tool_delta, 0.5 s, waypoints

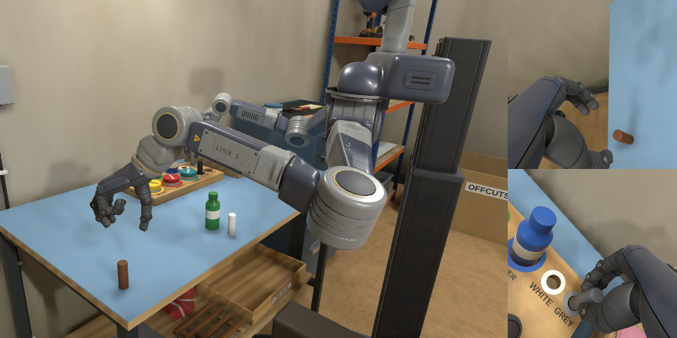R -209 428 1339, 1 100 0, -94 0 35, 13, tips 16 32 124, 24 59 126, 6 60 125, -10 43 56, -22 42 51. L -227 348 630, -1 100 0, 98 1 -18, 56, tips 15 -11 124, 24 -82 125, 7 -82 125, -10 -40 66, -21 -39 60. Base. Camera 501, 2 33 94, 100 -7 0

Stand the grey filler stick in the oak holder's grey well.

R500500514500500500487t500508498i499495498m500496498r500500500l500500500 L500500500500500499501t500500500i500500500m500500500r500500500l500500500 B500500501
